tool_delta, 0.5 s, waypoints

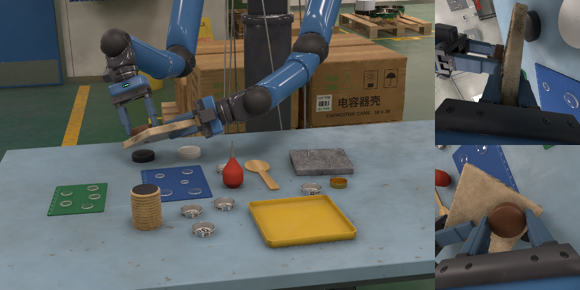R -204 472 1498, 28 88 -38, -94 32 6, 59. L -128 478 1489, -96 27 -8, 28 88 -38, 23. Base. Camera 1372, -1 33 94, 100 3 0

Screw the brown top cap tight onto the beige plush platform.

R500500500500500489510 L500499500500500500477 B500500500
